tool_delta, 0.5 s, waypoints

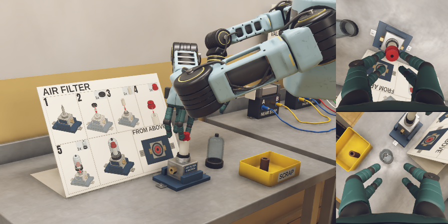R 165 412 1560, -4 91 -40, -99 0 11, 47, tips 18 -31 131, 19 32 131, -19 31 131, -19 -31 131. L 57 441 1379, 0 100 0, -40 0 -92, 30, tips 18 23 131, 19 -23 131, -19 -23 131, -19 23 131. Base. Camera 585, 2 27 96, 100 -6 0

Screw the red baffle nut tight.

R499500500500501501501i500500500m500500500r500500500 L500500501500500495492t500495500i500504500m500505500r500496500 B500500500
